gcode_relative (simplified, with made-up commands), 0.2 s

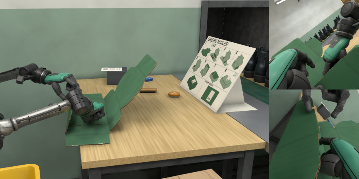R 471 -133 742, 27 22 -94, 39 87 31, 0, tips 33 78 95, 29 110 121, 6 40 64, -10 38 59, -22 38 55. L 419 -49 836, 48 -38 -79, -62 49 -61, 28, tips 14 -19 124, 15 -80 125, 6 -44 75, -10 -40 66, -21 -39 60. Base. Camera 231 -1189 1211, 34 89 -29, 93 -36 0

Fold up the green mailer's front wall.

T2 G91 G1 X-30.3 Y10.3 Z2.0 A4.2 B4.6 C-1.2 S31.5
T2 M100 (thumb) 0.4 2.7 -0.1
